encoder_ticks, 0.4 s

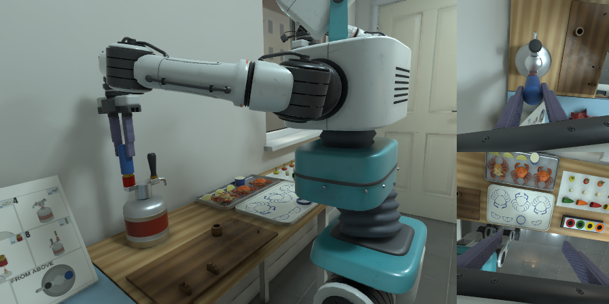R joints 166 62 -129 100 -53 115 -146, 329 -370 482, 0 0 -100, 0 -100 0, 128. L joints 103 35 -93 59 -83 100 -52, 587 298 303, 0 0 -100, -97 -23 0, 37. Torso joints 405. Base. Camera -166 671 441, 65 -73 -20, -75 -66 -6
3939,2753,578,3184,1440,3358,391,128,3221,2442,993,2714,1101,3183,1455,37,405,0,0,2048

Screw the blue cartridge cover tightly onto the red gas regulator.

3939,2752,578,3184,1440,3358,391,128,3207,2444,1017,2721,1083,3189,834,0,405,0,0,2048
